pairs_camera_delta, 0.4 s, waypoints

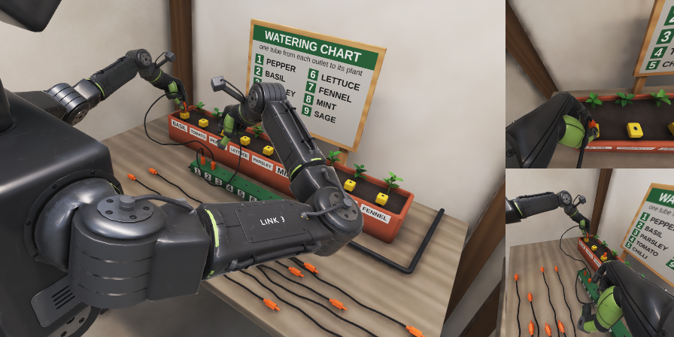R -90 -73 880, -51 72 48, -8 -59 80, 26, tips 16 18 106, 16 76 108, 6 43 74, -10 40 66, -22 39 59. L -249 -225 1228, 36 86 36, -27 47 -84, 0, tips 16 -36 124, 16 -58 125, 7 -45 62, -10 -43 56, -22 -42 51. Base. Camera 664, 8 -83 -56

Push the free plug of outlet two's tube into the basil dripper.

R: position x=+0 y=+0 z=-1 grip=+1 thumb thumb_x=+0 thumb_y=+0 thumb_z=+0 index index_x=+0 index_y=+0 index_z=+0 middle middle_x=+0 middle_y=+0 middle_z=+0 ring ring_x=+0 ring_y=+0 ring_z=+0 little little_x=+1 little_y=+0 little_z=-1 | L: position x=-3 y=+15 z=+6 rotation rx=-0.1 ry=-0.1 rz=+0.2 grip=-1 thumb thumb_x=+3 thumb_y=-28 thumb_z=-13 index index_x=+5 index_y=+27 index_z=-13 middle middle_x=+0 middle_y=+0 middle_z=+1 ring ring_x=+0 ring_y=+0 ring_z=+0 little little_x=+0 little_y=+0 little_z=+0 | base forward=+0 left=+0 turn_left=+0.0
